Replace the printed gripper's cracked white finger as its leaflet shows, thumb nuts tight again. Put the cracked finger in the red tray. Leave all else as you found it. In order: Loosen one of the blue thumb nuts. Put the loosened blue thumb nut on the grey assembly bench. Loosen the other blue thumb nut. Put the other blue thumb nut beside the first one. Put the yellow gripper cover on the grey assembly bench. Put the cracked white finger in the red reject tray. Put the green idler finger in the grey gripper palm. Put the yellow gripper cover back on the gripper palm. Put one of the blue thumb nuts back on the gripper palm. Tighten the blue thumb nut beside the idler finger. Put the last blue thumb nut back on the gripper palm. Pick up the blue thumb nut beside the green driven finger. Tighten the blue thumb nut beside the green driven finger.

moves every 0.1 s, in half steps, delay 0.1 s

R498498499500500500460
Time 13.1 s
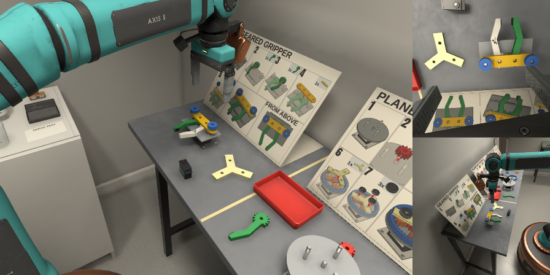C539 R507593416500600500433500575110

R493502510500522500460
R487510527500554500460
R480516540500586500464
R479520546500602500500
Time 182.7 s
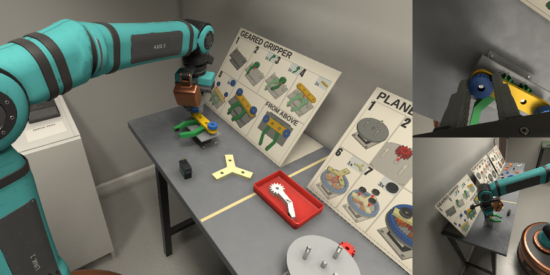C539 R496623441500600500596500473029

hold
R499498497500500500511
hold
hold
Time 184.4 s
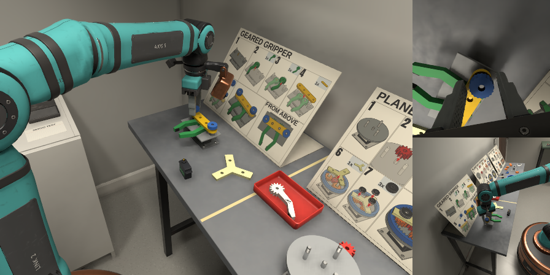C539 R496623441500600499507501600040

R499496497502354501500
R499496497502354501500
R499498497501354498500
R499498497501354498500
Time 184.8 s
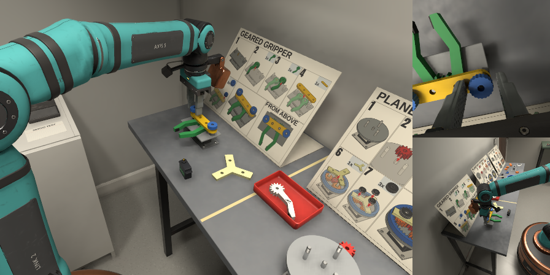C539 R496623441500600500439500579040

R499498497500354500500
R501498498500354500500
R501498498499354502500
R501498498502354501500
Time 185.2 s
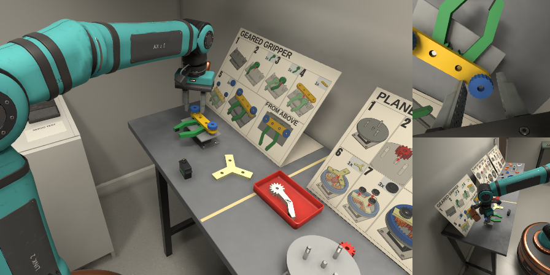C539 R496623441500600500400501510040

R499498497500354500500
R499498497500354500500
R498496499500354500500
R498496499499354502500
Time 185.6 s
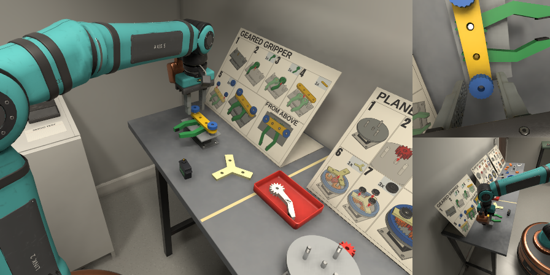C539 R496623441501600500432500426040

R498498499499354502500
R499498497500354500500
R499498497500354500500
R499498497500354500500
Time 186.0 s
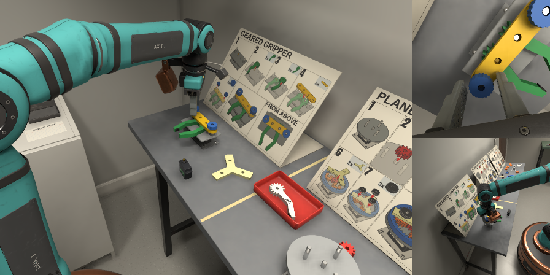C539 R496623441500600500498500400040

R499498497500370500500
R501498498500412500500
hold
hold
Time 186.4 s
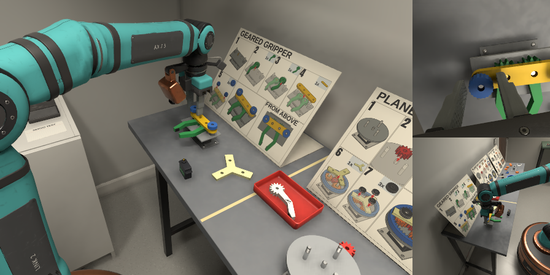C539 R496623441500600500568500426040

hold
hold
R498498499500500500484
hold
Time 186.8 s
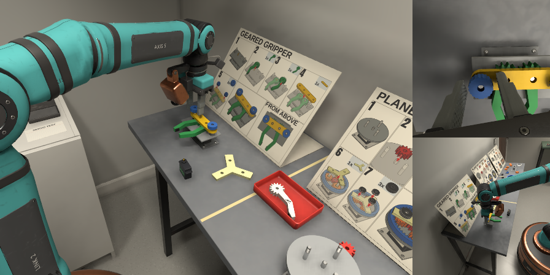C539 R496623441500600500570500428034

hold
hold
R499498497500504500500
R499498497500536500494
R499498497500582500500
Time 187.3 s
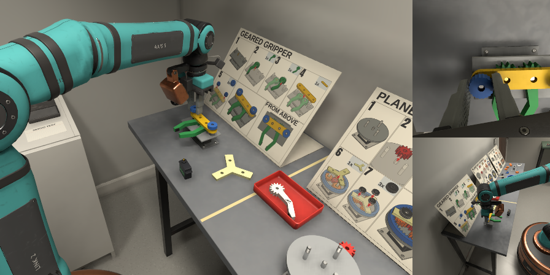C539 R496623441500600500567500426029

R499498497500620500500
R499498497500638500500
R499498497500644500500
R498498499500646500500
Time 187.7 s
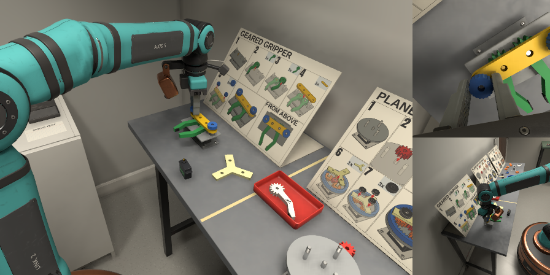C539 R496623441500600500503500400029

R498498499500646500500
R498498499500646500500
R498498499500646500500
R498498499500646500500
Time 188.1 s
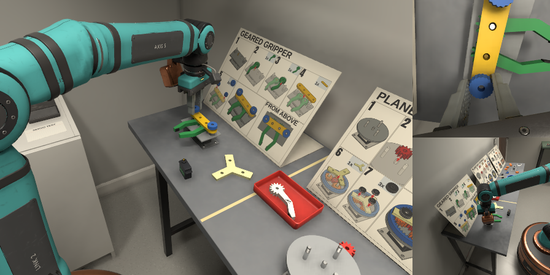C539 R496623441500600500429500430029

R498498499500646500500
R498498499500646500500
R498498499500646500500
R498498499500646500500
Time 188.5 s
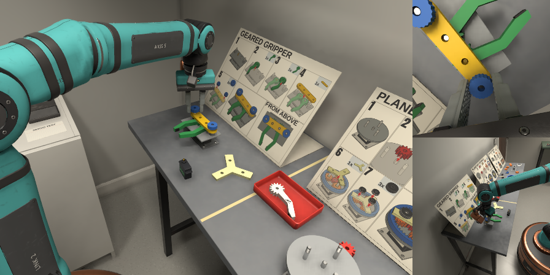C539 R496624441500600500400500494029

R499498497500646500500
R499498497500648500500
R499498497500648500500
R498498499500646500500
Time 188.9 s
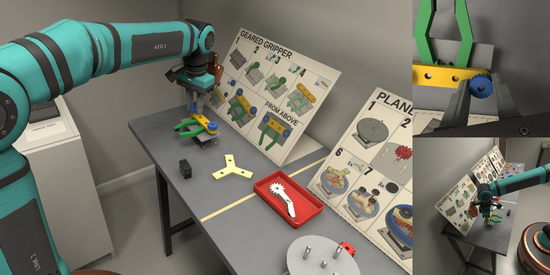C539 R496624441500600500436500577029

R498498499500646500500
R498498499500646500500
R499498497500646500500
R499498497500646500500
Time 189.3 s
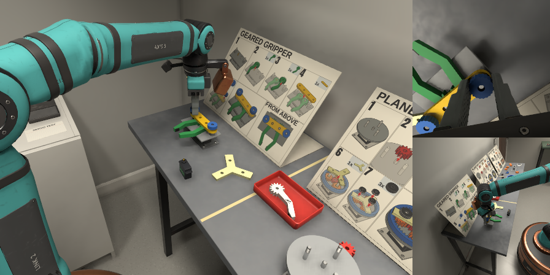C539 R496624441500600500512500599029

R499498497500646500500
R499498497500646500500
R499498497500646500500
R499498497500646500500
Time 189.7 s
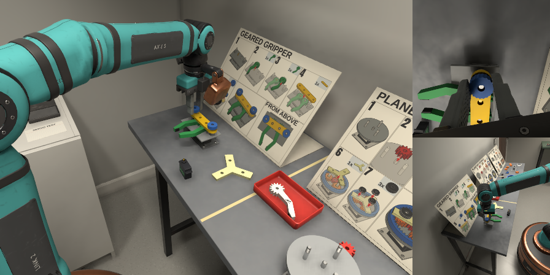C539 R496624441500600500581500559029

R499498497500646500500
R499498497500644500500
R499498497500610500500
R499498497500566500500
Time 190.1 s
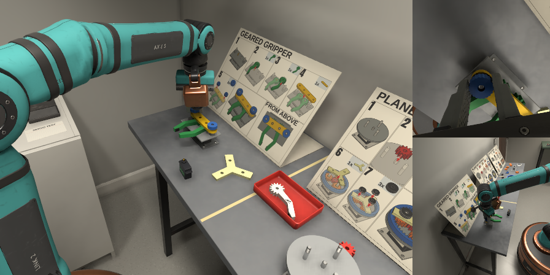C539 R496624441500600500599500484029

hold
hold
hold
hold
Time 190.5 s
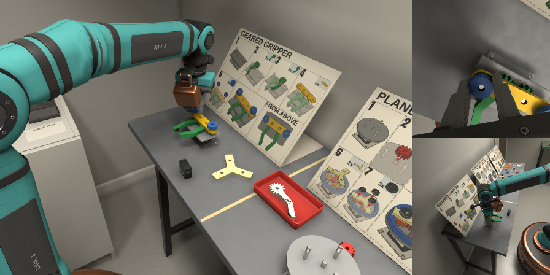C539 R496624441500600500596500473029

R499498497500500500511
hold
hold
hold
R498496499500482500500
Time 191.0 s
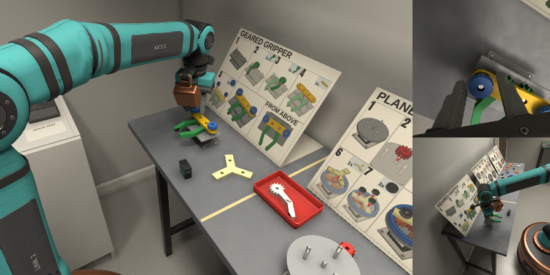C539 R496624441500600500596500473040

R498496499500440500500
R498498499500398500500
R499498497500370500500
R499498497500358500500
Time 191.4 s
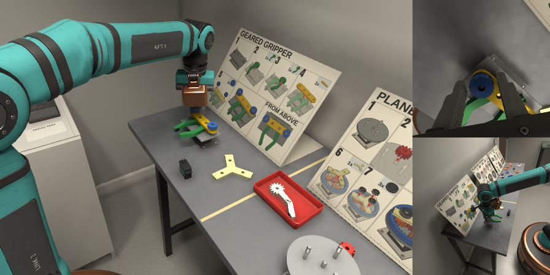C539 R496624441500600500599500517040

R499498497500354500500
R499498497501354498500
R499498497501354498500
R499496497501354498500
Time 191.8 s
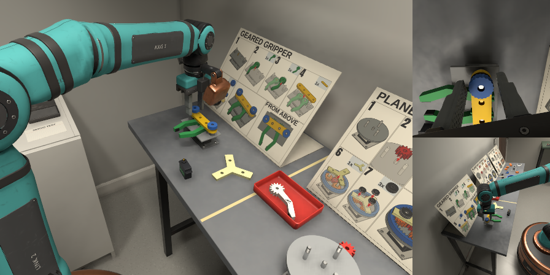C539 R496624441500600500563500577040

R499496497500354500500
R498496499500354500500
R498498499500354500500
R498498499500354500500
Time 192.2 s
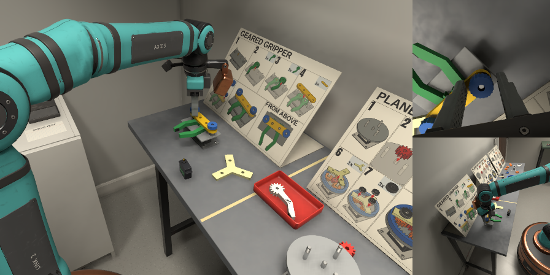C539 R496624441500600500486500599040

R499498497500354500500
R499498497502354501500
R499498497502354501500
R499498497502354501500
